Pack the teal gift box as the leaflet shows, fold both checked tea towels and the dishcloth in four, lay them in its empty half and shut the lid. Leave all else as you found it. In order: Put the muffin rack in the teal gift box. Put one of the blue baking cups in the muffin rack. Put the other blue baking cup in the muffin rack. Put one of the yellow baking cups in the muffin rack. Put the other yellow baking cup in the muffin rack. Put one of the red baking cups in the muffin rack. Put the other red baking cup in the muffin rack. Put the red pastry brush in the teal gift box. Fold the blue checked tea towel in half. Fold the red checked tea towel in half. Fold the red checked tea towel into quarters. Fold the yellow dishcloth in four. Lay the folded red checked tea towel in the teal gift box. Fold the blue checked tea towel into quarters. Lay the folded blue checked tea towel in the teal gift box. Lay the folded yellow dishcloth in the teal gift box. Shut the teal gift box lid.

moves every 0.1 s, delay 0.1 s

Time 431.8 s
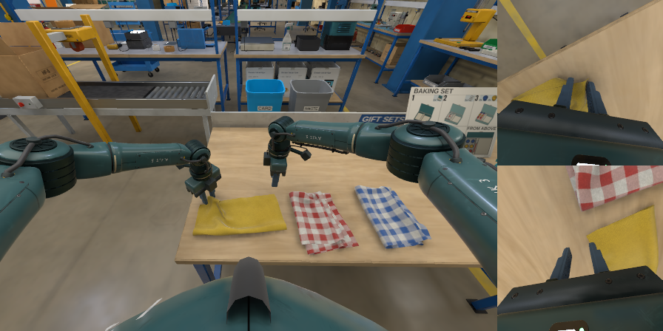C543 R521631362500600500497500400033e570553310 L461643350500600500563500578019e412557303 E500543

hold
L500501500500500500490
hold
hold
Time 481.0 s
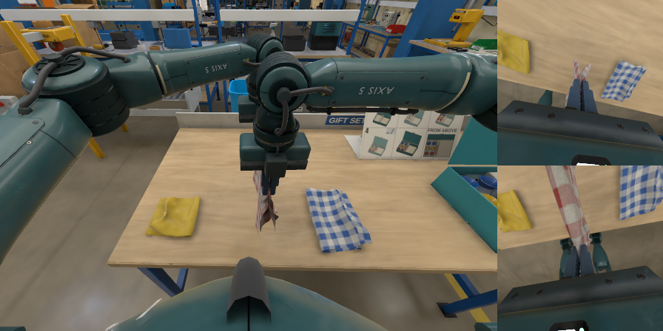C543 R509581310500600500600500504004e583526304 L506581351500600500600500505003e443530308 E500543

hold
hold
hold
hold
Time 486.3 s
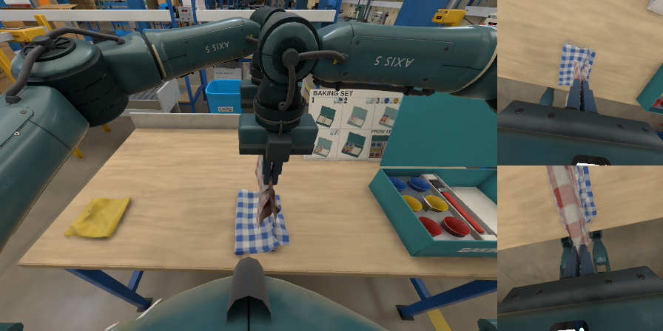C543 R509572309500600500600500501004e581522303 L507572349500600500600500501003e443526307 E500543

B501462501
B501462500
B501461500
B501460501
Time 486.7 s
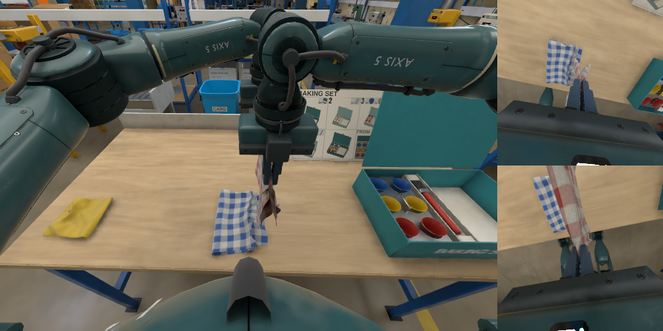C543 R509572309500600500600500501004e583522303 L507572349500600500600500501003e445526307 E500543

B501460501
B501459500
B501459500
B501459501
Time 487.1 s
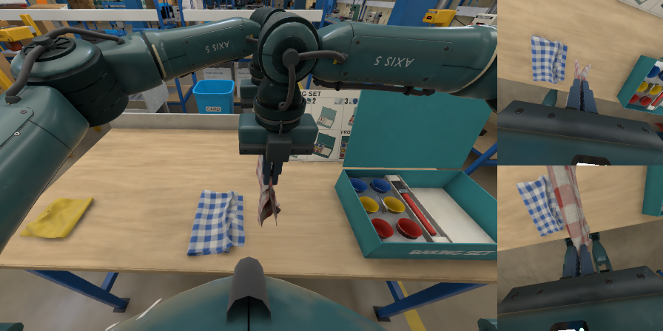C543 R509572309500600500600500501004e581522303 L507572349500600500600500501003e443526307 E500543

B501460501
B501460501
B501459500
B500459500
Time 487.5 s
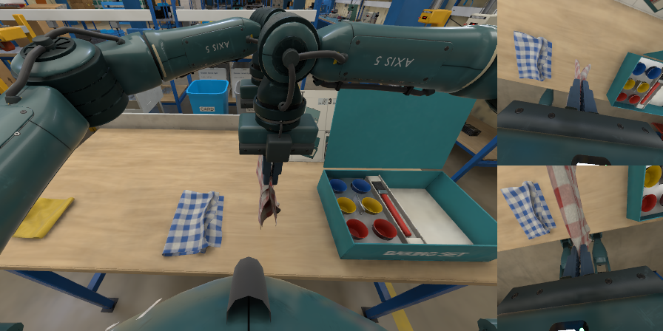C543 R509572309500600500600500501004e583522303 L507572349500600500600500501003e445526307 E500543

B500459501
B501459501
B501460501
B501461500
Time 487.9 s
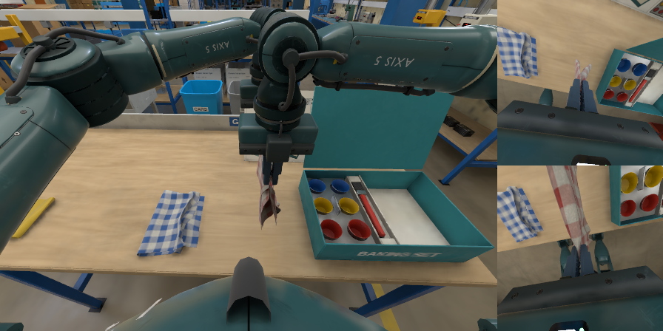C543 R509572309500600500600500501004e581522303 L507572349500600500600500501003e443526307 E500543

B501461500
B501461500
B501461501
B501462501
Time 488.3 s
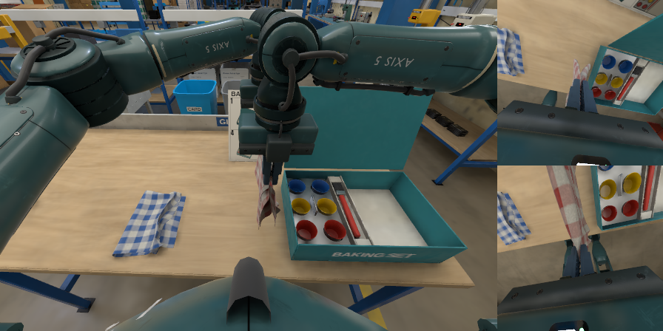C543 R509572309500600500600500501004e581522303 L507572349500600500600500501003e443526307 E500543

B501463501
B501463500
B501464500
B501465500
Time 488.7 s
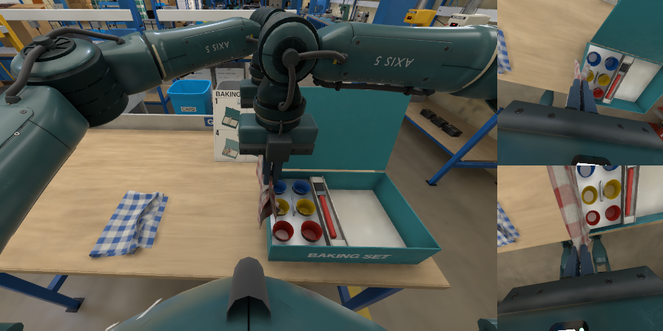C543 R508572309500600500600500501004e583522303 L507572349500600500600500501003e445526307 E500543

B500466501
B500467501
B501468501
B501469500
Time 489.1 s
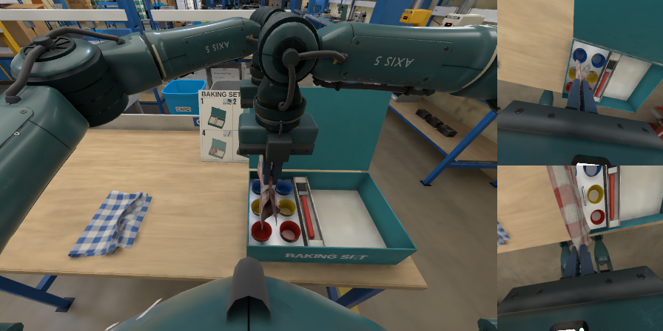C543 R509572309500600500600500501004e581522303 L507572349500600500600500501003e443526308 E500543

B501469500
B501470500
B501472501
B500474501
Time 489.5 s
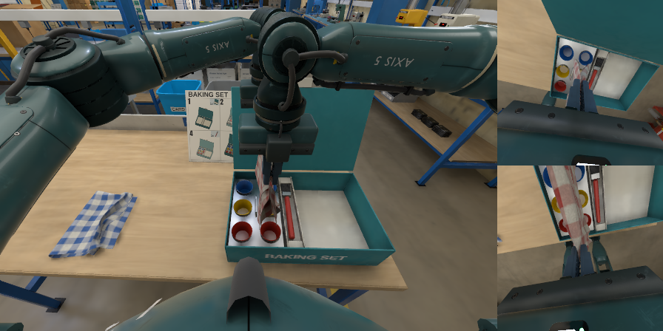C543 R508572309500600500600500501004e583522303 L507572349500600500600500501003e445526307 E500543

B500475500
B500476500
B501477500
B501478500
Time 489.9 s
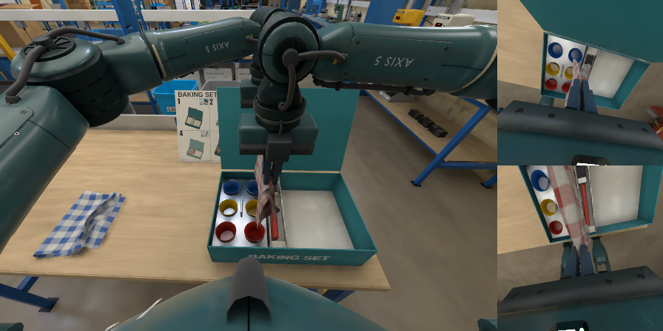C543 R508572309500600500600500501004e582522303 L507572349500600500600500501003e443526308 E500543

B501480500
B500481501
B500482501
B500484500
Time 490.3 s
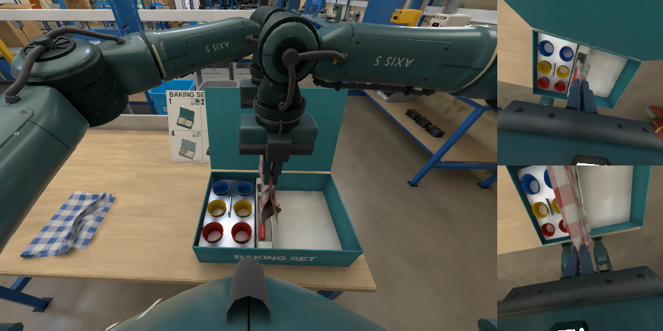C543 R509572309500600500600500501004e582522303 L507572349500600500600500501003e444526307 E500543

B500486500
B500487500
B501489500
B501490500
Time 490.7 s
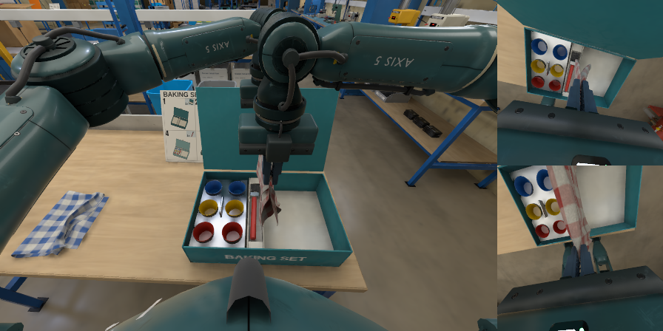C543 R509572309500600500600500501004e583522303 L507572349500600500600500501003e444526307 E500543

B500492500
B500493500
B500495500
B500497500
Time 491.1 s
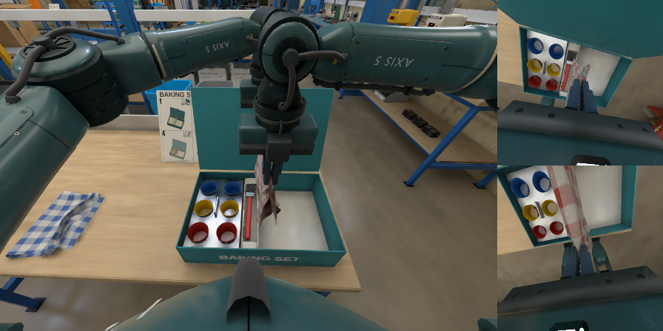C543 R509572309500600500600500501004e583522303 L507572349500600500600500501003e445526308 E500543

hold
B500499500
hold
B500498500
